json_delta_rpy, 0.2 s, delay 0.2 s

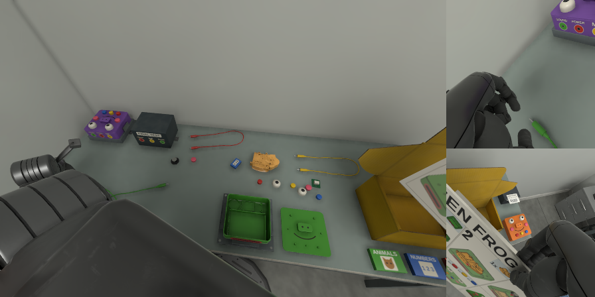R 317 -406 571, -19 11 -97, 84 -49 -23, 0, tips 15 41 124, 20 54 125, 3 52 124, -13 50 122, -27 51 108. L 78 663 81, 16 0 -99, -5 -100 -1, 15, tips 17 -26 107, 18 -68 108, 7 -44 74, -10 -40 66, -21 -39 59. Base. Head 30 52. Camera 54 37 664, 53 31 -79, 50 -87 0

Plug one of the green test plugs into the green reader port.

{"right": {"index": {"index_x": -0.6, "index_y": 0.9, "index_z": 1.1}, "middle": {"middle_x": 0.9, "middle_y": -1.2, "middle_z": -0.3}}, "left": {"position": {"x": -0.7, "y": -2.5, "z": -5.6}, "rotation": {"roll": -0.2, "pitch": -0.3, "yaw": 13.5}, "grip": 0.16}}
